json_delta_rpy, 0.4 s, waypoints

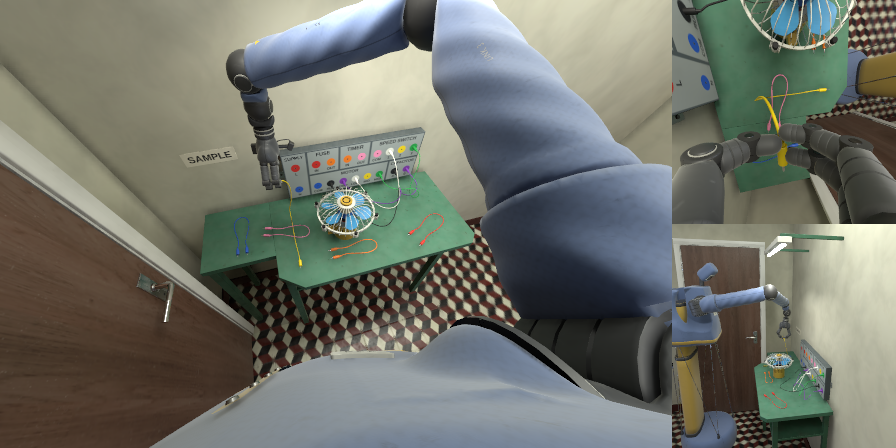R 776 65 291, -13 4 -99, -98 12 14, 0, tips 0 -14 158, 15 3 160, -15 13 161. Base. Head -12 53. Camera 132 -19 855, 59 -13 -80, -22 -98 0

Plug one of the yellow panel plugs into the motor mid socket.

{"arm": {"position": {"x": 50.1, "y": -13.6, "z": 125.8}, "rotation": {"roll": 1.3, "pitch": 7.0, "yaw": -38.4}, "thumb": {"thumb_x": 0.0, "thumb_y": 12.3, "thumb_z": -7.5}, "index": {"index_x": 0.0, "index_y": -8.9, "index_z": -5.4}, "middle": {"middle_x": 0.0, "middle_y": -12.1, "middle_z": -6.5}}, "base": {"forward": 0.0, "left": -0.1, "turn_left": 0.0}}
